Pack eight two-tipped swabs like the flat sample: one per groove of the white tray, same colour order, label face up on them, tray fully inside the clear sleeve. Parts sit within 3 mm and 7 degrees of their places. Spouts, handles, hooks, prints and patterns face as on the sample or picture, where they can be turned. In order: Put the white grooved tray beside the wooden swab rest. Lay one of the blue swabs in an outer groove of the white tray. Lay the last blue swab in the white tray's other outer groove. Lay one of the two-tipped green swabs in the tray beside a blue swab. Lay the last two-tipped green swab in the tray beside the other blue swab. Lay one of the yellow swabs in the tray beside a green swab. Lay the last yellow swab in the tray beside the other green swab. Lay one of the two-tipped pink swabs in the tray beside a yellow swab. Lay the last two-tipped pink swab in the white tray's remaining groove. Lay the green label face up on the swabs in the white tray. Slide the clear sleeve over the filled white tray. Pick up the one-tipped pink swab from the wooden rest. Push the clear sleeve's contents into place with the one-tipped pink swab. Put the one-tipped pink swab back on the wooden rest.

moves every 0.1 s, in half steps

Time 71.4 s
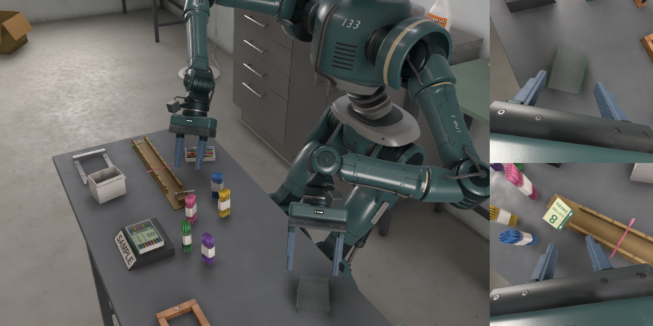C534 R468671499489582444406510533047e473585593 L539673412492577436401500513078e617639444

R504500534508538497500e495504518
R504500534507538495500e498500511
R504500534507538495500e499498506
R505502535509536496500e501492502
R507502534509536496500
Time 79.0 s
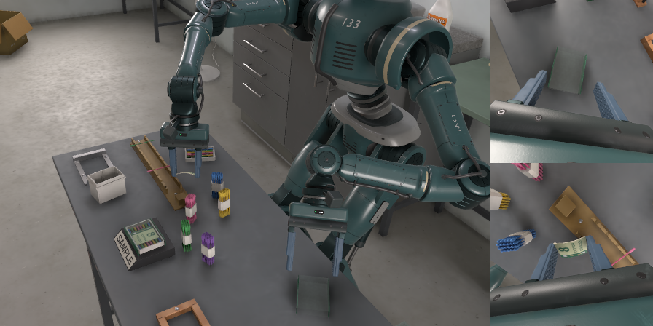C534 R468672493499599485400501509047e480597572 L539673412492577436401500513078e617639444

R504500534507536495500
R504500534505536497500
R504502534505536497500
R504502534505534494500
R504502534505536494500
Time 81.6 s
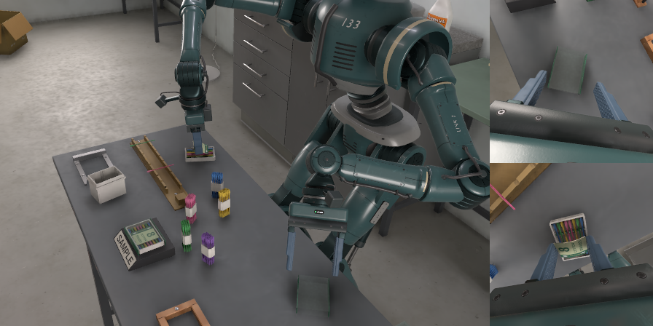C534 R473675529507600501487500599047e472586596 L539673412492577436401500513078e617639444

R498504501
R498510501
R498516501
R500516500
R500510500
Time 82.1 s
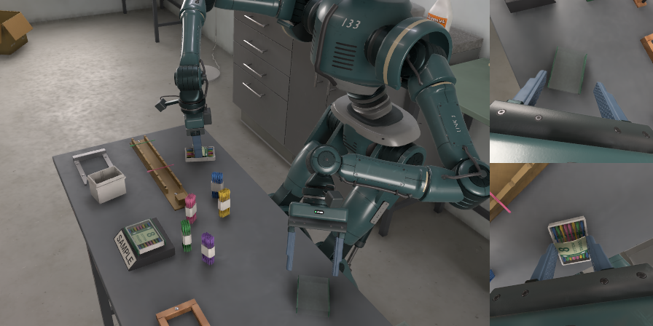C534 R472678530507600501487500599047e472588596 L538673412492577436401500513078e617639444

R500504500500500500508
hold
hold
hold
R500498500
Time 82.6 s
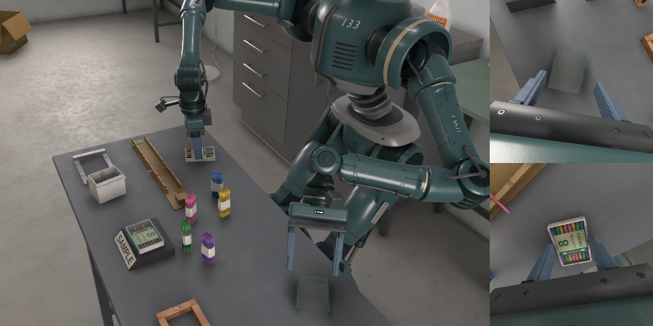C534 R472679530507600501487500599055e472588595 L539673412492577436401500513078e617639444

R500492500
R500484500
R500482500
R500484500
R500490500
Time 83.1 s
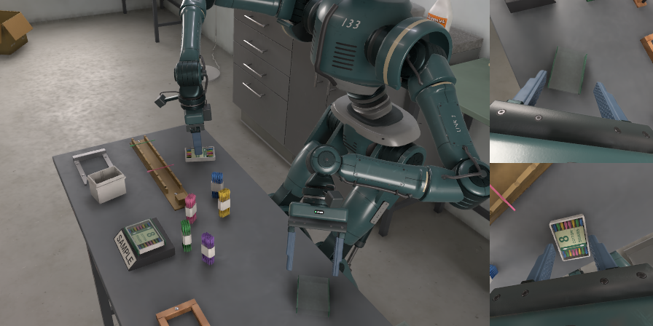C534 R472675530507600501487500599055e472586596 L539673412492577436401500513078e617639444

hold
hold
hold
R490502500501500502475 L506508498
R479504498499500503500 L509516496501502502500
R462508495499500506500 L508522497
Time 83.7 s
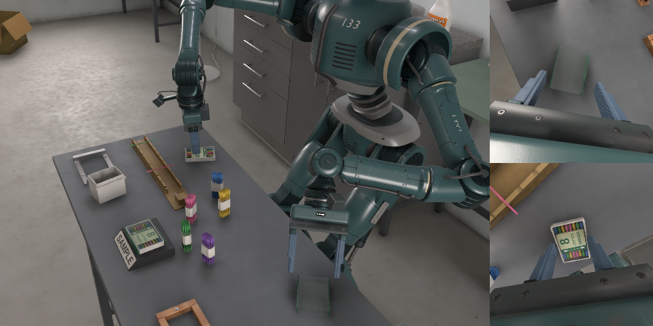C534 R470675529506600501487500599045e472587596 L540675412491577437401500513078e619639445

R449510494498500508500 L504524499
R452516494498500508500 L502524499
R463520496499500506500 L499520498502500499481
R477520499 L500514500
R492518498
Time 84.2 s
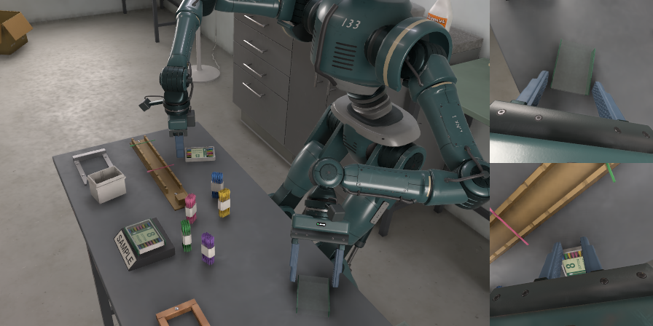C534 R460679528501600500487500599030e472590594 L540680412491577437401500514068e620640445

R502514499
R506510501 L500498500
R506504501 L497490507500502500500
L495480518498506501500
L486480546498516501500
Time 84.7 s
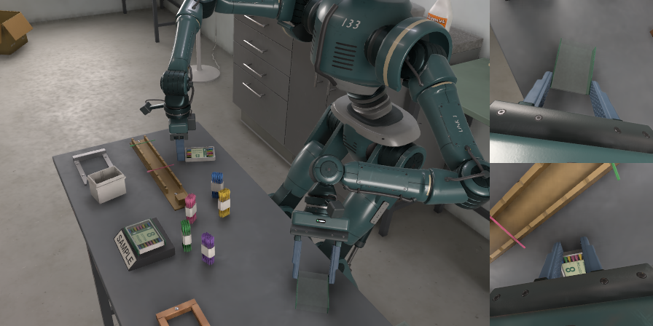C534 R460681528501600500487500599030e472592594 L540678414489577437401499516061e620640445

R500500500 L475488576500524500500
L468494598499530498500
L466496606500534500500
L466498609500534500500e477514506
L466500609500534500500e465498492
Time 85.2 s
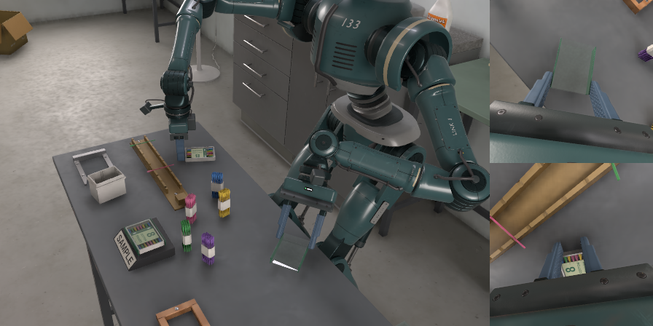C534 R460681528501600500487500599030e472591594 L531676439473577443409500543061e616643447

L466500609500534500500e454484483
L466500609500534500500e443478481
L466498609500534500500e433478484
L465498612500536500500e423482490
L467498610502534499500e418486498
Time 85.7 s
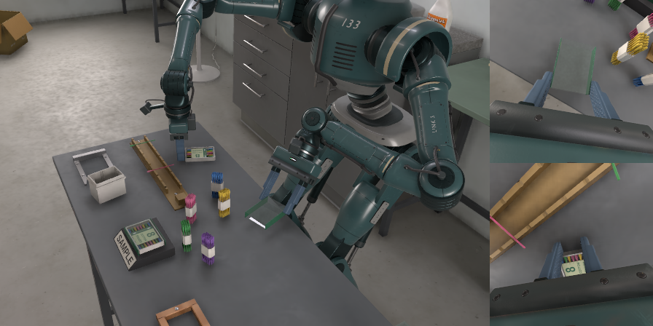C534 R460682528501600500487500599030e472592594 L522676469456577454428500569061e600639443

L469500609502534499500e415490508
L468500612500534500500e412498517
L467500610500534500500e415504528
L467498610500534500500e417508535
L470498611502534499500e417500538
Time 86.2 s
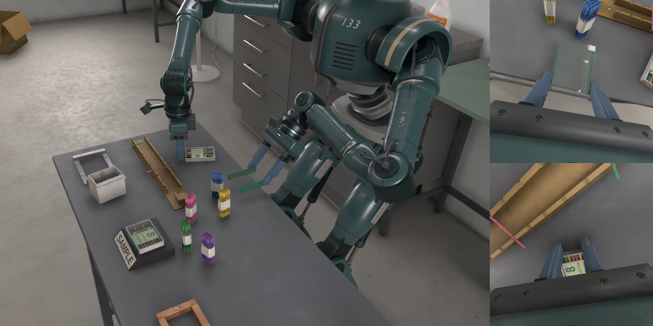C534 R460681528501600500487500599030e472591594 L512676499444577470453500588061e576639449

L469498614502534499500e407478538
L468498612500534500500e399456541
L473500604500534500500e412458544
L476500595500530500500e435480547
L483498570502522499500
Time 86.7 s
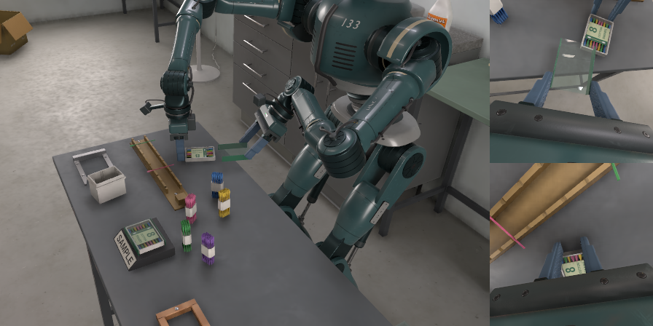C534 R460681528501600500487500599030e472592594 L504676528437577488482500598061e553632461

L490498541502514499500
L494500519
hold
hold
hold
L501500497499500498500
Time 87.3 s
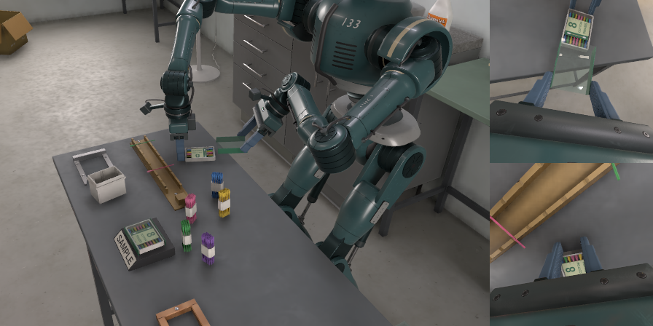C534 R460681528501600500487500599030e472591594 L503675534437577493488500599061e550632464

L499502496499502496500
L497508495501502494500
L495514493503502493500
L497518495
L501516497
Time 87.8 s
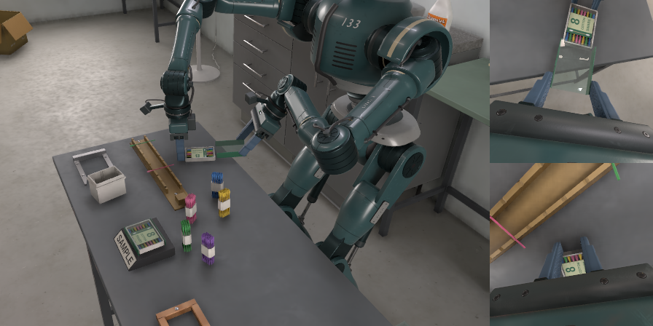C534 R460681528501600500487500599030e472591594 L502678532441580494489499599061e551632463

L502510499
hold
L500500500499500498500
hold
hold
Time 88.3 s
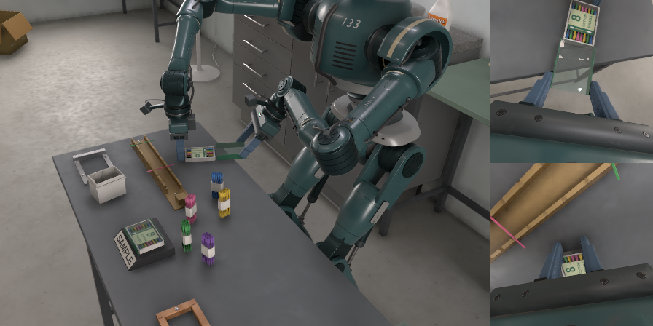C534 R460681528501600500487500599030e472591594 L502679532441581494489500599061e551632463

L498504501
L497506502
L497506502
L496504501
L493504500
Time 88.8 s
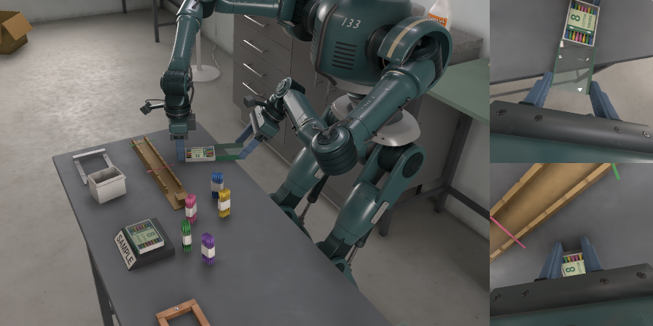C534 R460681528501600500487500599030e472591594 L501680532441580494489500599061e551633463

L489502498
L487502499
L487500499
L493500500
hold
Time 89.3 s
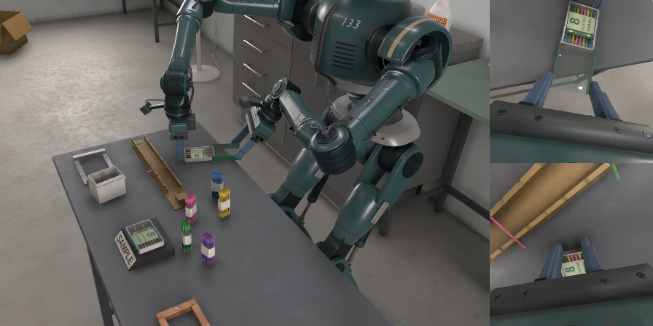C534 R460681528501600500487500599030e472591594 L499681532441581494489500599061e551633463

hold
L489500498501500502500
L477500499
L467500498499500503500
L462500497
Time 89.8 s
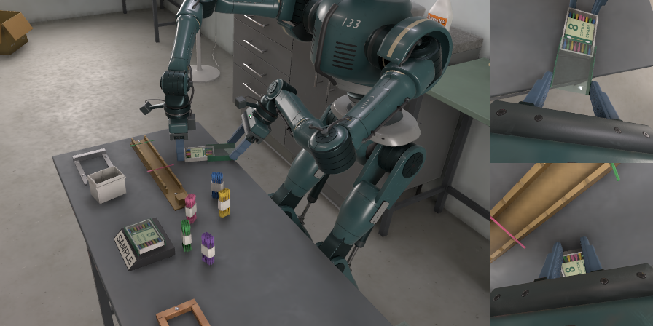C534 R460681528501600500487500599030e472591594 L495681532440580494489500599061e550632464

L459500497499500503500
L461500496501500504500e489490505
L461500496
L461502496501500504500
L467500498
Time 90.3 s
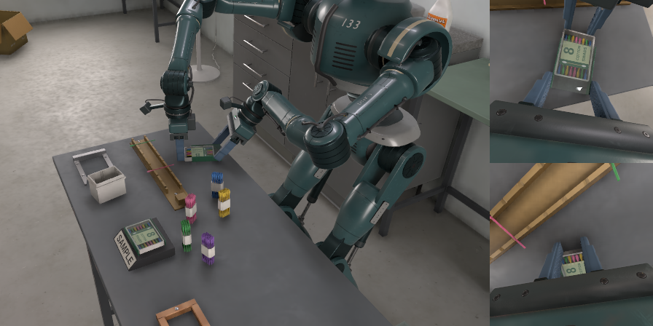C534 R460681528501600500487500599030e472592594 L484681531438578494489500599061e547630466

L476500497
L482500498
L487500499
hold
hold
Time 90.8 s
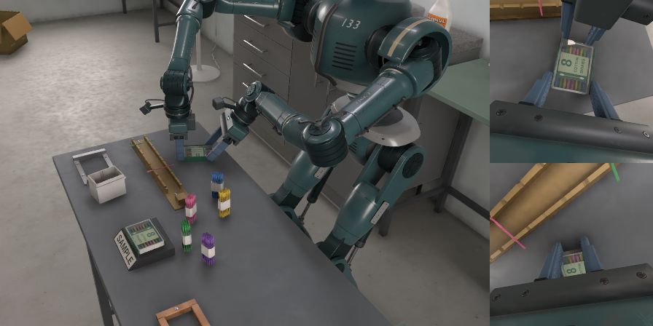C534 R460681528501600500487500599030e472592594 L480681530438578494489499599061e546630467

R502500499500500500500
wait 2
R499500498
R494500499 L498500501498502501512
hold
L503502501500500500500
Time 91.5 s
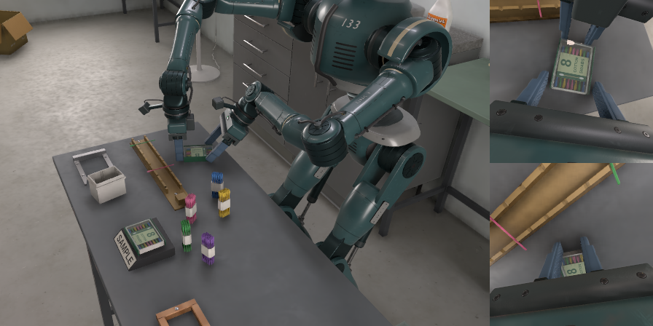C534 R459681528501600500487500599030e472592594 L480681530438578493490500599073e546630467

hold
R500498500 L502500499
R500490500
R499478503 L500498500
R500460510 L500486500
